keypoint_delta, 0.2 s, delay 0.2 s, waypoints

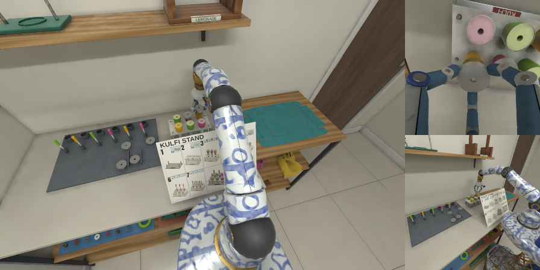R -18 611 711, -5 99 12, -99 -6 11, 47, tips 0 -31 146, 29 17 146, -27 16 146. Base. Head -14 50. Camera 764, 0 77 64, 100 0 0

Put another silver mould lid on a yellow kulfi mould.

R501528499483499505512500502t500508497i489494496m510494497 B500500500 E498498
